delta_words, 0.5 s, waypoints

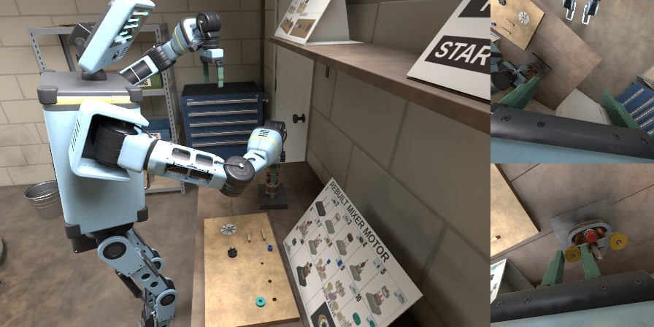R 103 591 959, 1 100 0, 8 0 100, 29. L -133 230 1106, 0 100 0, -54 0 84, 110. Base. Camera 1547, -1 48 88, 100 2 0

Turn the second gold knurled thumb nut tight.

R right 0 tipnear 1 ccw 68 L right 0 B500500500
